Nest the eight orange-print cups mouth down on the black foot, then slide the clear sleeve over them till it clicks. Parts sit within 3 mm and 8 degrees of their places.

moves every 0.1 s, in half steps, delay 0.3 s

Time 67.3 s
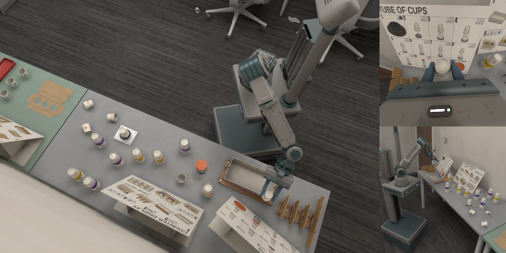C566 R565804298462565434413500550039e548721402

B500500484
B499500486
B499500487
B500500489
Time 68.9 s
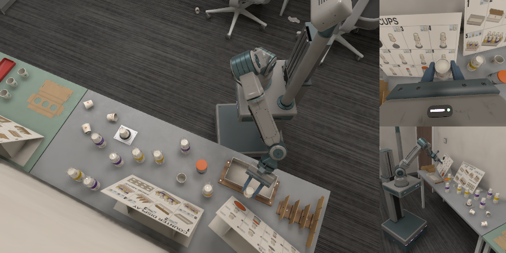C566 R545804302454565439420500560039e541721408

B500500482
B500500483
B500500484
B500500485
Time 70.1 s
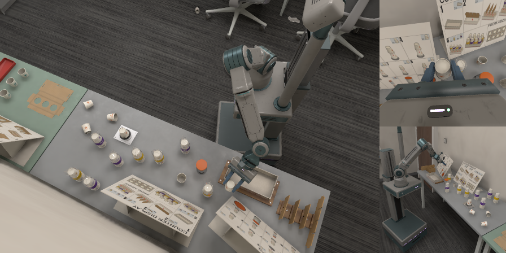C566 R526804309448565445427500569039e535721414

B500500494
B500500491
B500500488
B500500486
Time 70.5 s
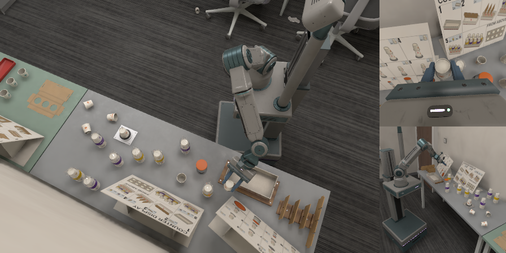C566 R525804310447565445428500569039e535721414

B500500485
B500500484
B500500483
B500500482
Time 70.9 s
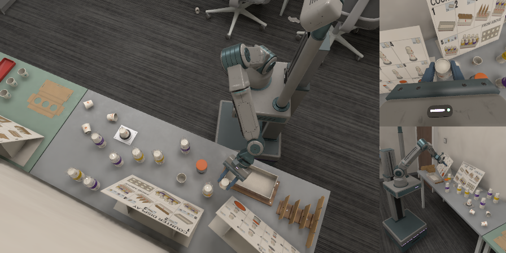C566 R520804312445565447430500572039e533721416

B500500483
B500500483
B500500485
B500500486
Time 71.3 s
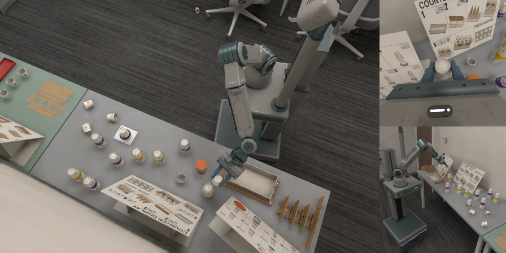C566 R511804316442565450434500575039e530721420

B500500488
B500500490
B500500493
B500500496
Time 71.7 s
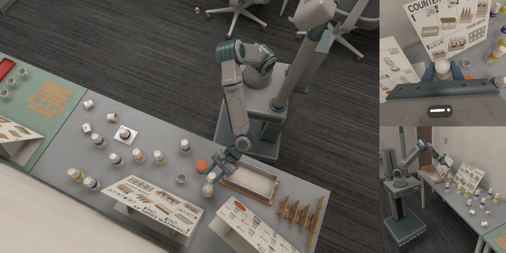C566 R506804319441565452437500578039e529721422

B500500498
B500500498
B500500496
B500500493
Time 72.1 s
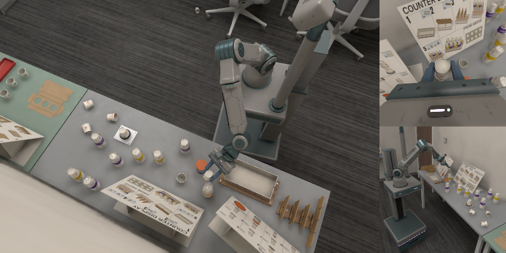C566 R503804321440565453439500579039e528721423

B500500490
B500500488
B500500486
B500500485
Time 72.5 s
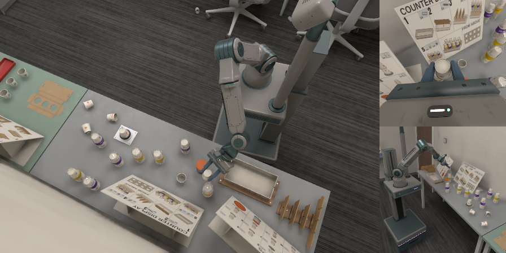C566 R501804322439565454440500580039e528721424

B500500484
B500500483
B499500482
B499500482
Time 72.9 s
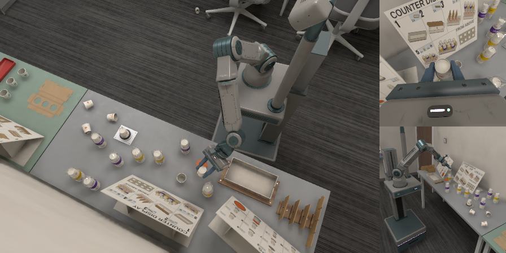C566 R495804327437565457444500583039e526721427

B500500484
B501500485
B500500487
B500500488
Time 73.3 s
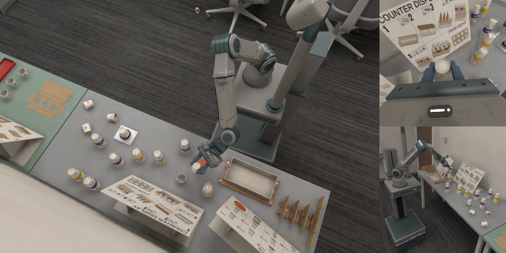C566 R489803331435565460447500585039e525721430

B500500491
B500500493
B500500496
hold
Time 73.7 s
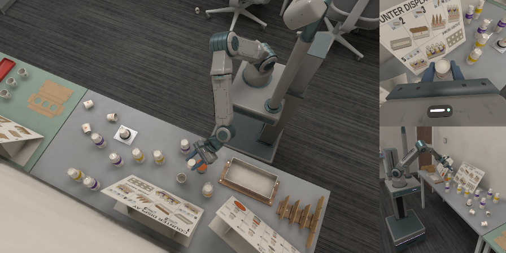C566 R484803335434565462451500587039e523721433

B500500498
B500500496
B500500493
B500500490
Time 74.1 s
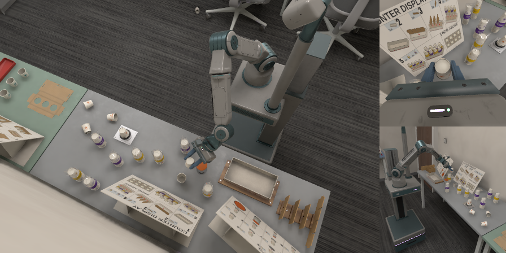C566 R483804336433565463452500587039e523721434

B500500487
B500500485
B500500484
B500500484
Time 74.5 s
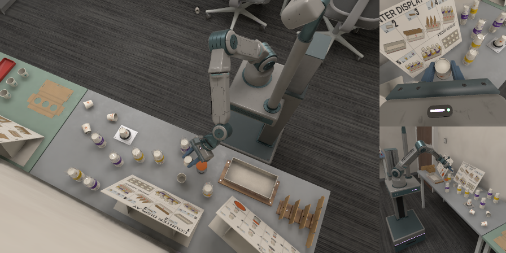C566 R480804339432565465454500589039e522721435

B500500483
B500500483
B500500483
B500500484
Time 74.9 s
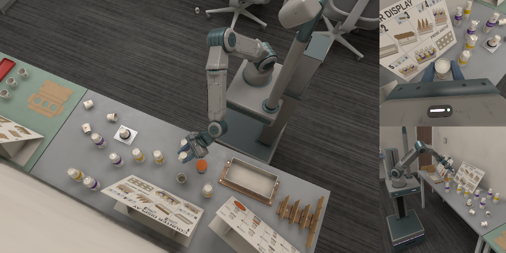C566 R473804345431565468458500591039e521721439

B500500485
B500500486
B500500488
B500500491
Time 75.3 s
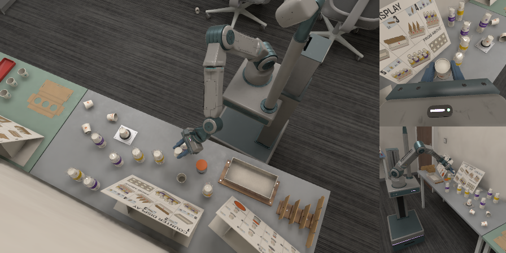C566 R469804350429565471462500593039e520721441

B500500494
hold
B500500498
B500500498
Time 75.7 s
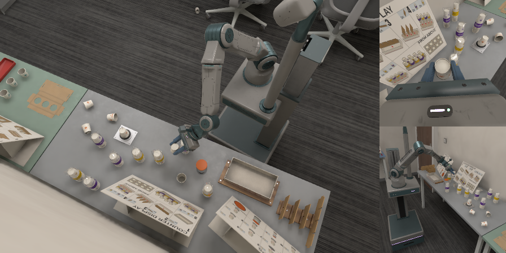C566 R465804354428565474465500594039e519721444

B500500495
B500500492
B500500489
B500500487
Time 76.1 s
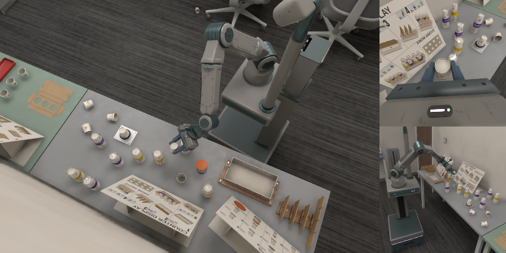C566 R464804355428565474466500594039e519721445

B500500486
B500500484
B500500483
B500500483
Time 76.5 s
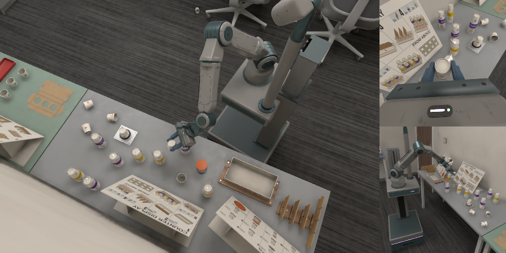C566 R460804360427565477469500595039e518721447

B500500483
B500500483
B500500484
B500500486
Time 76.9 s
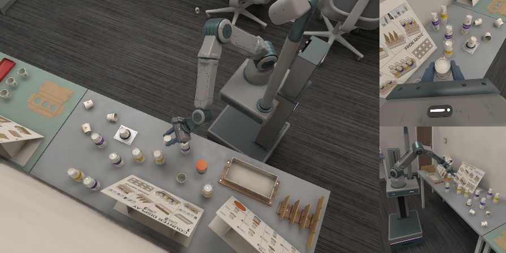C566 R455804366426565480474500597039e518721451

B500500488
B500500489
B500500491
B500500494
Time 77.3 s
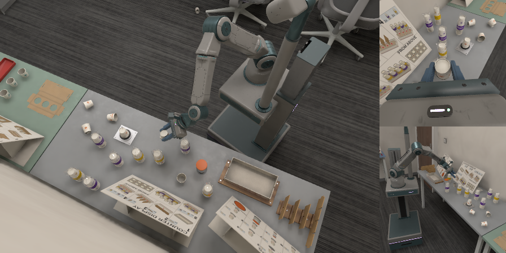C566 R451804372425565483478500598039e517721454

hold
B500500497
B500500493
B500500491
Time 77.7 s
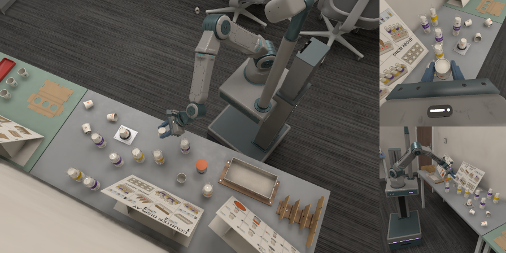C566 R449804375425565485480500598039e517721456

hold
hold
hold
B500500500
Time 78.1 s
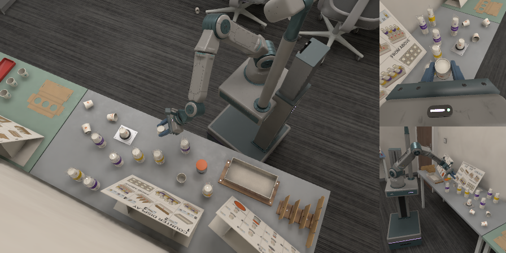C566 R448804378425565486482500598039e517721457

hold
B501500501
B503500503
B504500504
B505500505
B506500506
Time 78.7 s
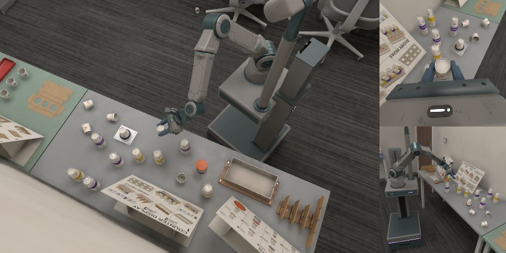C566 R448803378425565486482500598039e517721457

B507500507
B508500508
B509500508
B510500509
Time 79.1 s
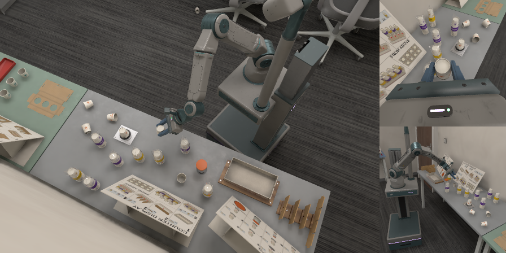C566 R447803377425565485481500598039e515721458

B510500509
B510500510
B510500510
B511500510
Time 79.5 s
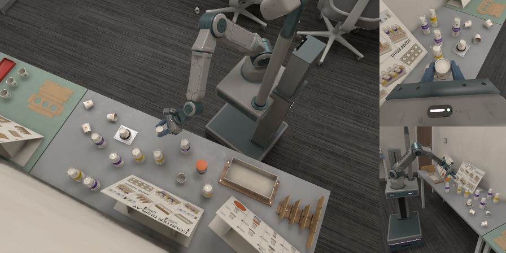C566 R447804377425565484478500598039e513721458

B511500509
B511500510
B511500510
B511500510
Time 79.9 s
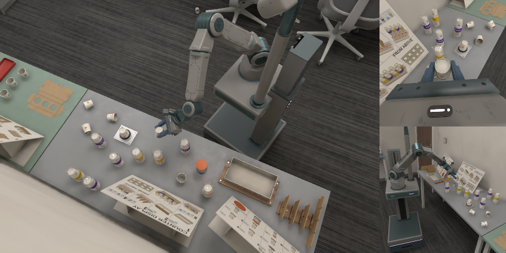C566 R446803375426565482476500597039e510721459

B510500509
B510500508
B509500508
B508500508
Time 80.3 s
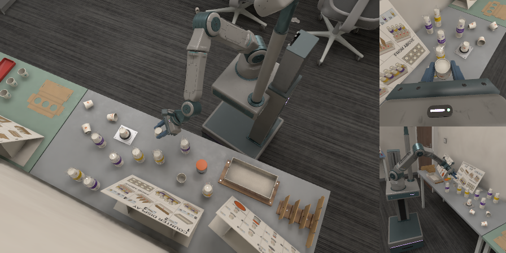C566 R445804374426565479473500596039e506721460

B507500507
B507500506
B506500505
B505500504
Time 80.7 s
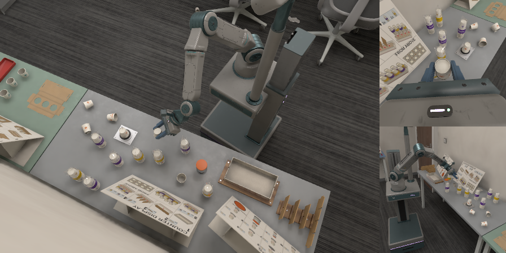C566 R444804373427565478470500596039e503721460

hold
B502500502
hold
hold
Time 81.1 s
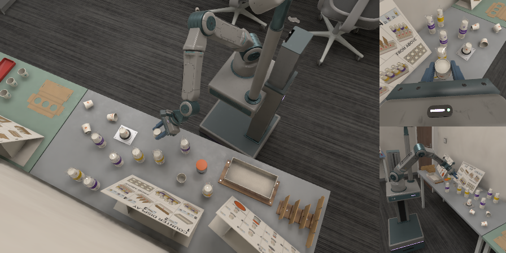C566 R444804373427565477469500595039e502721461

B501500500
B503500501
B504500503
B505500504
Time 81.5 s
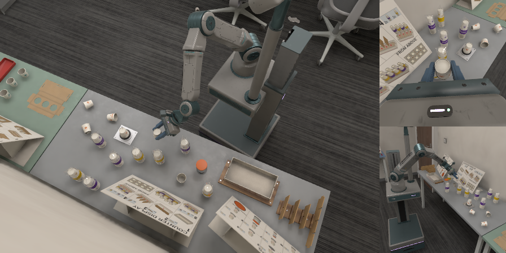C566 R444804373427565476469500595039e501721461

B505500506
B506500507
B508500507
B509500508
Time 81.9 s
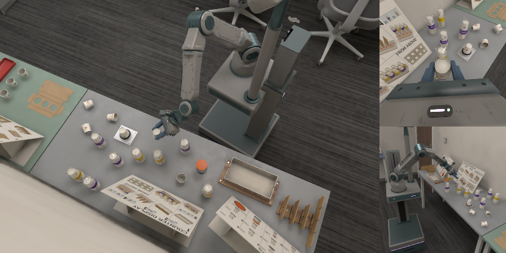C566 R443804373428565476468500595039e500721461

B509500508
B509500509
B510500509
B511500510
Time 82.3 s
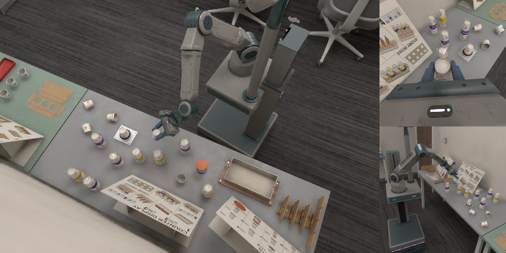C566 R443804372428565474466500594039e498721461

B511500510
B511500510
B511500510
B511500510
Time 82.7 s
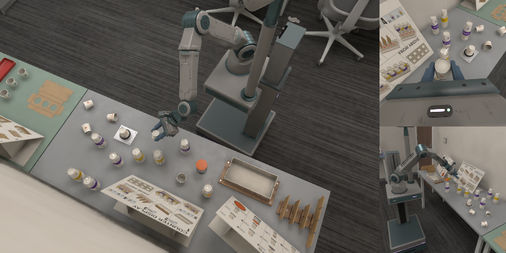C566 R442804371429565472464500593039e494721462

B511500510
B511500509
B510500509
B509500509
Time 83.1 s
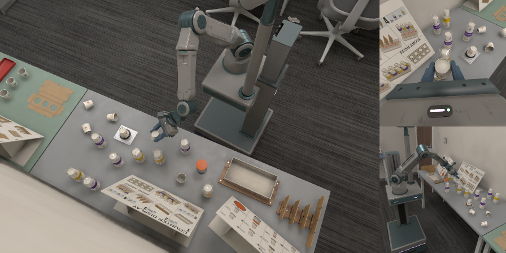C566 R442804369430565470461500592039e491721462

B509500508
B508500507
B507500506
B507500506
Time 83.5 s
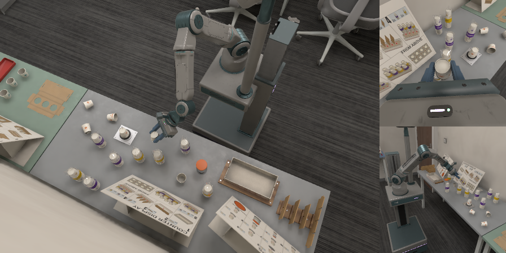C566 R441804368430565469459500591039e489721462

B506500505
B505500504
B503500503
hold
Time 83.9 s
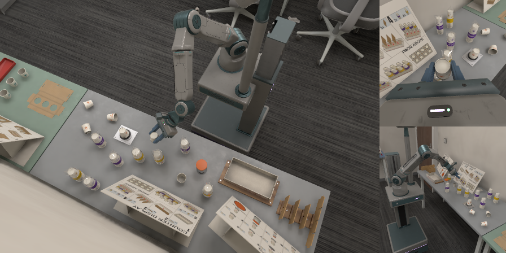C566 R441803368431565467457500590039e486721462

B501500501
hold
B501500501
B502500501
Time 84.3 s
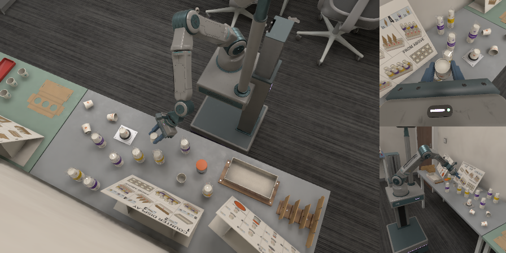C566 R440804367431565467456500590039e485721462

B504500503
B505500504
B506500506
B507500507
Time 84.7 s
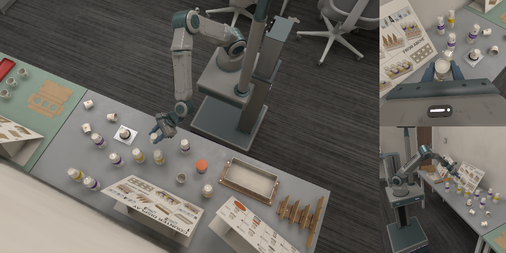C566 R440803367431565466456500590039e485721462

B508500508
B508500508
B509500508
B510500509
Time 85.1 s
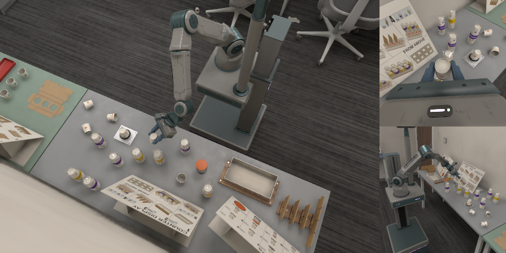C566 R440803366432565465454500589039e483721462

B511500509
B511500510
B511500510
B511500510
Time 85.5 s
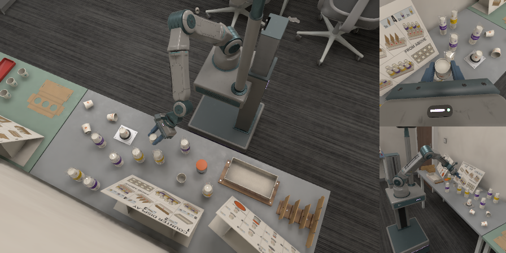C566 R439803366433565464452500588039e481721462

B511500510
B511500510
B510500510
B510500509
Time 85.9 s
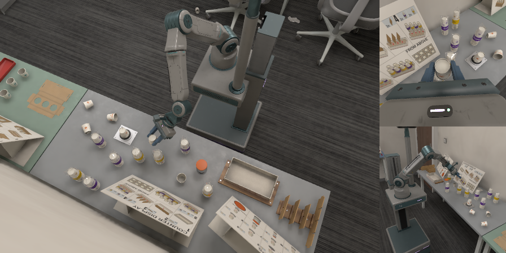C566 R439804364434565462450500586039e476721462

B510500508
B509500508
B508500507
B507500507
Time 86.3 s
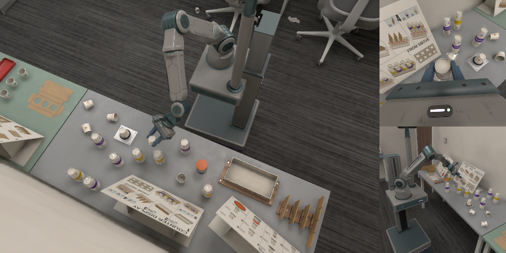C566 R438803363435565460447500585039e473721462

B507500506
B506500505
B504500504
B503500503
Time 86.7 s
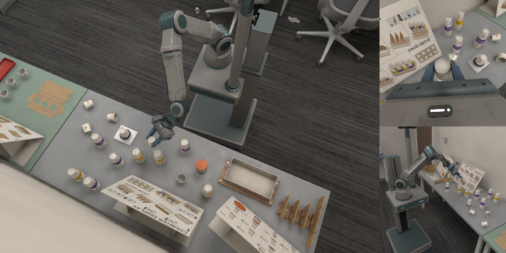C566 R438803362436565459446500584039e471721462

hold
hold
B501500500
hold
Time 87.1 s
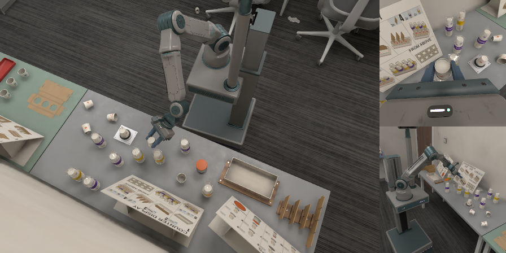C566 R438803361436565458445500583039e470721461

B503500502
B504500503
B505500504
B505500505
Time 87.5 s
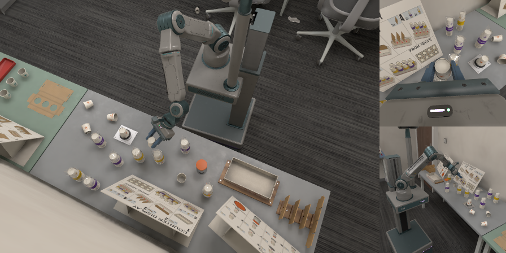C566 R438803361436565458444500583039e470721462

B506500507
B507500508
B508500508
B509500508
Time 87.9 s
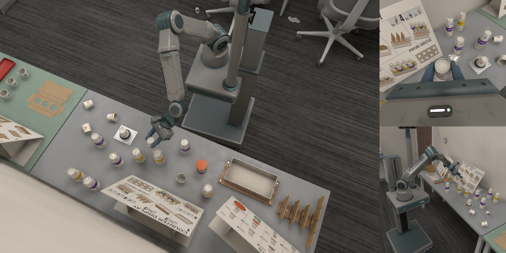C566 R437804361437565457444500583039e468721462

B510500508
B510500509
B510500509
B511500510
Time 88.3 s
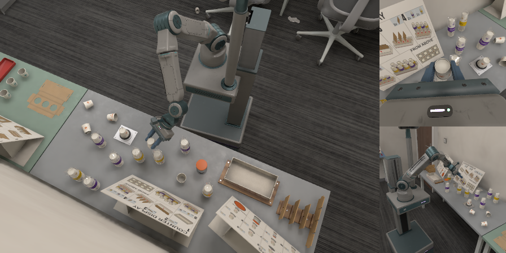C566 R437803360438565456442500581039e466721461

B511500510
B511500510
B511500510
B511500510
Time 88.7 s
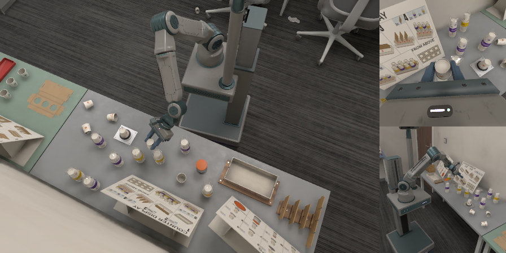C566 R437803359439565454439500580039e462721460

B511500510
B511500510
B510500509
B510500509
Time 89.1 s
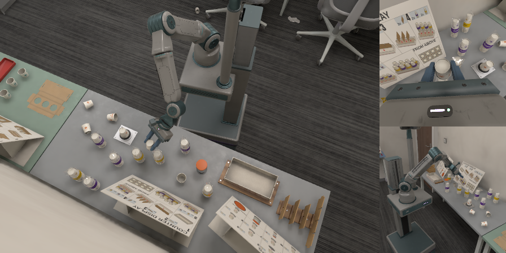C566 R436804357440565452437500578039e460721460

B509500508
B508500508
B507500506
B507500506
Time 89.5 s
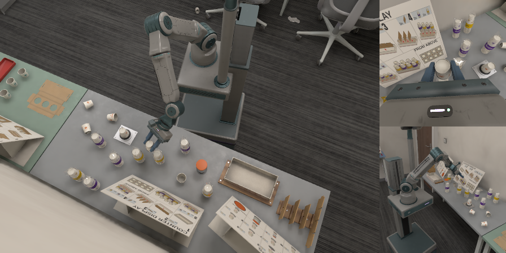C566 R436803356442565451435500576039e456721459

B506500505
B505500504
B504500503
hold
